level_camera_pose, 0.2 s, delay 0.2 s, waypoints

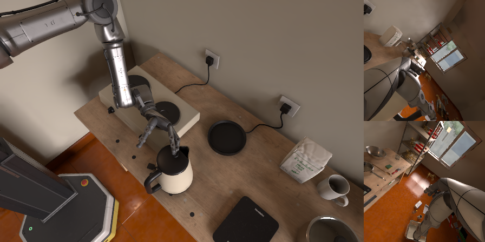R -225 308 -161, 0 100 0, 73 0 -69, 104, tips 9 -10 133, 25 112 135, 7 113 135, -11 113 131. L -98 729 343, -17 7 -98, -98 -6 16, 104, tips 9 10 133, 25 -112 135, 7 -113 135, -9 -113 132. Camera 1790, -1 85 52, 100 1 0
R444577210500600500573500431104t500500500i500500500m500500500r500500500 L476682336483507402402494516104t500500500i500500500m500500500r500500500

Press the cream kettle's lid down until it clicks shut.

L471680333491509401401488508083t503486501i500512500m500512500r498512499
